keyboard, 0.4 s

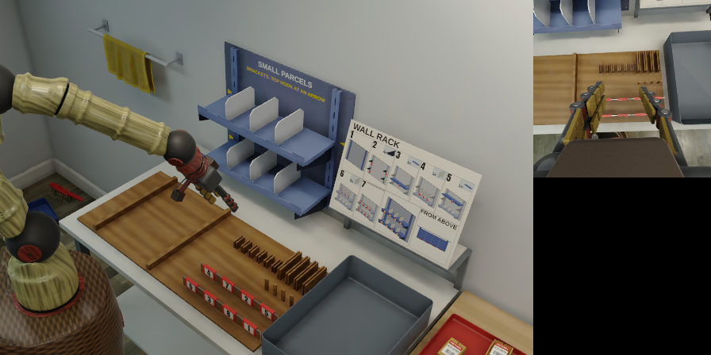R -109 1050 1292, 32 87 37, 75 1 -66, 61. Camera 1425, 0 60 80, 100 -1 0

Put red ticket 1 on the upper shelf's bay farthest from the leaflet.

> a11 f13 s58 i2 l2
